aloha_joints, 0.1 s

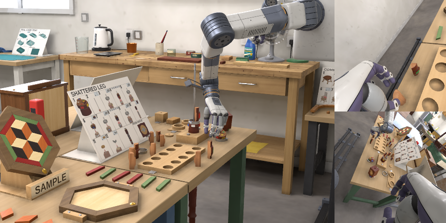R joints 98 90 -94 118 -61 68 132, 400 -331 369, 0 0 -100, 32 95 0, 16, tips 17 25 106, 17 69 108, 7 43 74, -10 40 66, -22 39 60. L joints 80 49 -126 104 78 -88 -151, 365 362 89, 11 15 -98, 80 -60 0, 34, tips 15 -22 124, 24 -71 126, 7 -71 125, -10 -40 66, -22 -39 60. Torso joints 816. Base. Camera -304 1989 587, 45 -86 -23, -88 -47 0
[1.397, 0.850, -2.203, 1.821, 1.356, -1.537, -2.634, 0.35, 0.015, -0.022, 0.124, 0.024, -0.071, 0.126, 0.007, -0.071, 0.125, -0.010, -0.040, 0.066, -0.022, -0.039, 0.060, 1.715, 1.575, -1.635, 2.055, -1.067, 1.187, 2.297, 0.17, 0.017, 0.025, 0.106, 0.017, 0.069, 0.108, 0.007, 0.043, 0.074, -0.010, 0.040, 0.066, -0.022, 0.039, 0.060, 0.816, 0.000, 0.000, 0.000]

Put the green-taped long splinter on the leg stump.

[1.391, 0.847, -2.204, 1.816, 1.353, -1.532, -2.634, 0.35, 0.015, -0.022, 0.124, 0.024, -0.071, 0.126, 0.007, -0.071, 0.125, -0.010, -0.040, 0.066, -0.021, -0.039, 0.060, 1.715, 1.575, -1.635, 2.055, -1.067, 1.187, 2.297, 0.17, 0.017, 0.024, 0.106, 0.017, 0.069, 0.108, 0.007, 0.043, 0.075, -0.010, 0.040, 0.066, -0.021, 0.039, 0.060, 0.816, 0.000, 0.000, 0.000]
